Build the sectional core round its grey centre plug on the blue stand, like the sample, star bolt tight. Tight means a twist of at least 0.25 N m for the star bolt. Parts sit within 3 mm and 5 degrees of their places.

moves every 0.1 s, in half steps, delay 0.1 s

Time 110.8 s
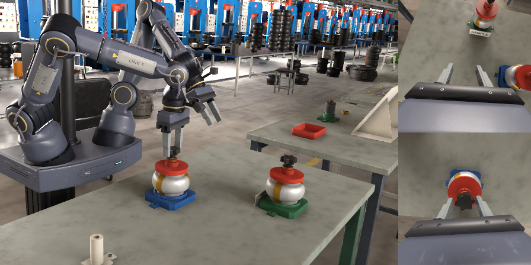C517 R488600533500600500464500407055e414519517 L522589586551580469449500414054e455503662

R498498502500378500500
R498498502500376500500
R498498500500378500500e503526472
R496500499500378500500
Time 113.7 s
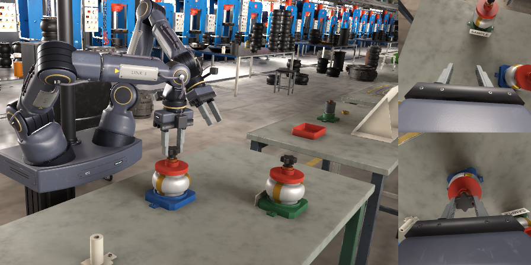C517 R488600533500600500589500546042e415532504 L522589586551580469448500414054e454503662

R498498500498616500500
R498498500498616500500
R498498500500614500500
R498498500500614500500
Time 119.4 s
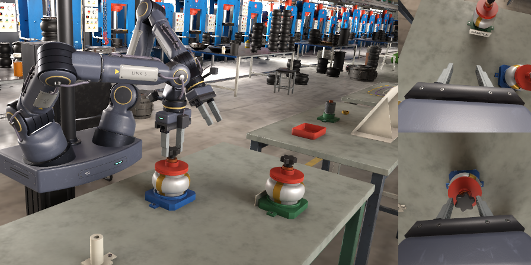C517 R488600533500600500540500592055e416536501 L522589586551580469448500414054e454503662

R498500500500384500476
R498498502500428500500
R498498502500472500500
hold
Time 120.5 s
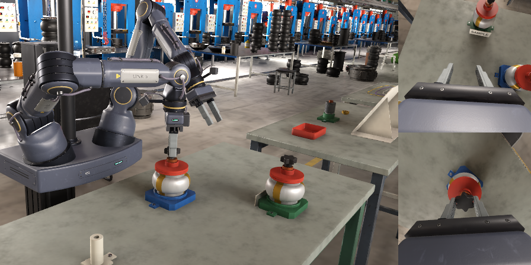C517 R488600533500600500497500600042e417539499 L522589586551580469449500414054e454503662

R498500500500616500500e495478515
R498500500500614500500
R498500500500614500500
R498500500498616500500
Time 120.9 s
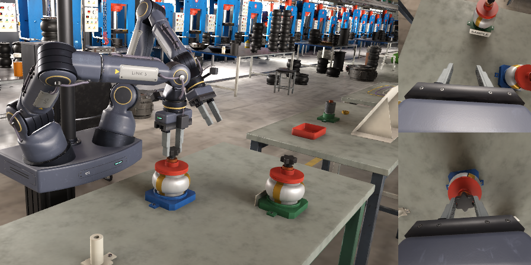C517 R488600533500600500579500561042e416532504 L522589586551580469448500414054e454503662

R498500500498614500500e497480516
R498500500500614500500
R498500500500616500500
R498500500498616500500
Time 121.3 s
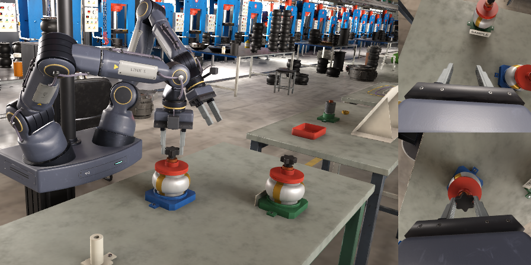C517 R488600533500600501600500493042e415529506 L522589586551580469449500414054e455503662

R498500500498612500500
R498500500500614500500
R498500500500616500500e500484520
R498500502500616502500
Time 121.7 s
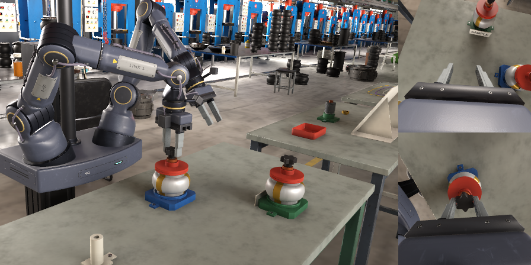C517 R488600533500600500561500421042e414523512 L522589586551580469449500414054e455503662

R498500502500616502500
R498500502500614502500
R498500502500616500500
R498500502500614500500e502488521
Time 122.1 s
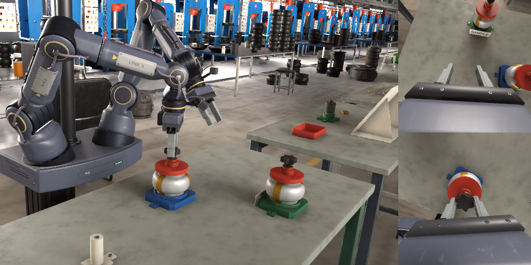C517 R488600533500600500471500404042e414518519 L522589586551580469448500414054e455503662

R498500502500614500500
R498500502500616500500
R498500502500616500500
R498500502500616500500
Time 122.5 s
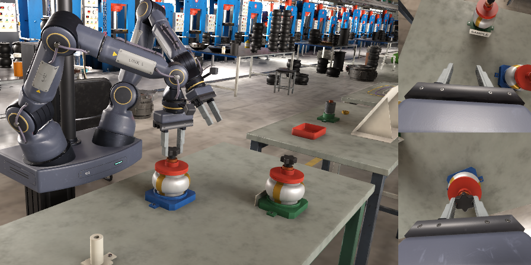C517 R488600533500600500409500458042e414516524 L522589586551580469449500414054e455503662

R498500502500614500500
R498500502500612500500
R498500502500614500500e504492523
R498500502500616500500
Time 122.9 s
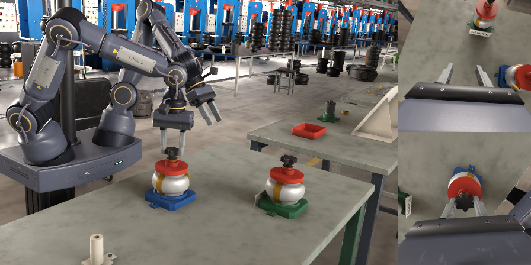C517 R488600533500600500408500538042e415513530 L522589586551580469449500414054e455503662

R498500502500614500500
R498500502500614500500
R498500502500608500513
R498500502500568500500
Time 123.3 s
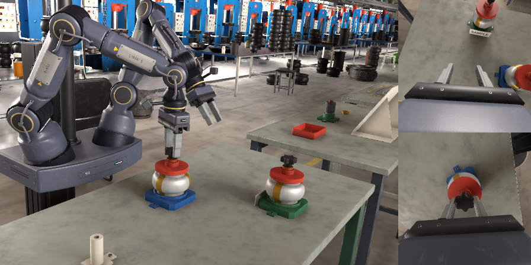C517 R488600533500600500466500594042e416511536 L522589586551580469449500414054e455503662

R498500502500526500500
hold
R498498500
hold
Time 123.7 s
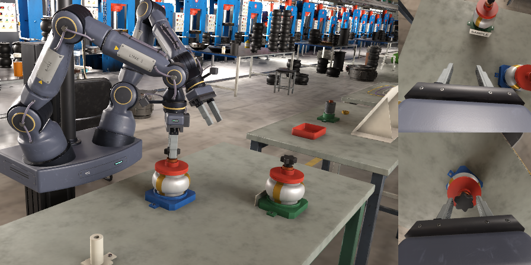C517 R488600533500600500486500599055e416511537 L522589586551580469449500414054e455503662

hold
hold
R498498500500450500500
R498498500500402500500
R496498499500378498500
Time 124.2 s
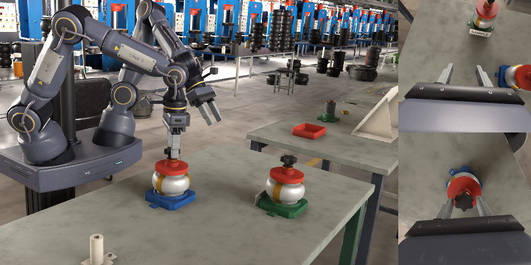C517 R488600533500600500463500593055e416511536 L522589586551580469449500414054e455503662

R496500499500378500500
R498500500500378500500
R498500500500378500500
R498498500500376500500
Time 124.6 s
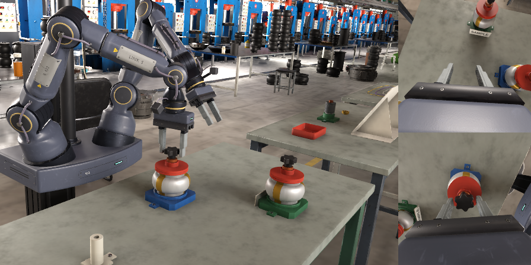C517 R488601533500600500402500519055e415514529 L522589586551580469448500414054e455503662

R498498500500376500500
R498498500500376500500
R498498502500378500500e499518465
R498500502500378500500
